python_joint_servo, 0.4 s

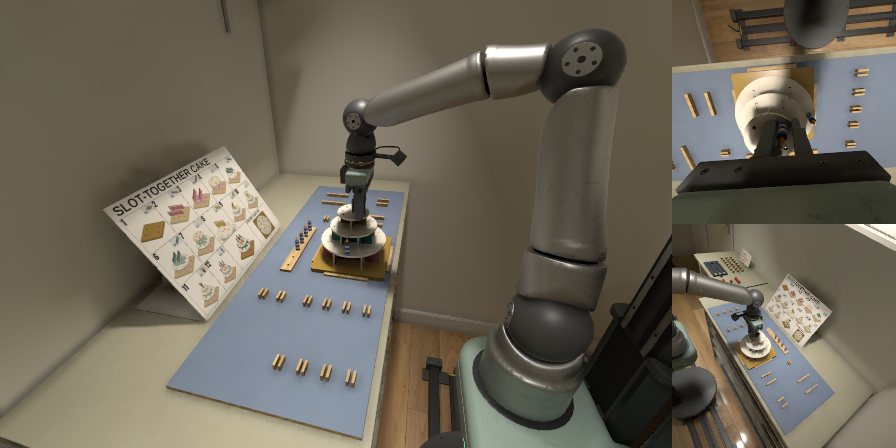R joints 100 20 77 107 -21 69 -15, 386 -250 158, 0 0 -100, 2 100 0, 21. Torso joints 420. Base. Camera 275 419 518, 22 -84 -50, -97 -23 -3
arm.servo_j([1.741, 0.351, 1.348, 1.871, -0.363, 1.212, -0.257])
arm.gripper.move(0.021)
torso.move(0.420)
base.move(0.000, 0.000, 0.000)

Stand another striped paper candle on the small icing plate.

arm.servo_j([1.787, 0.321, 1.407, 1.767, -0.324, 1.335, -0.291])
arm.gripper.move(0.026)
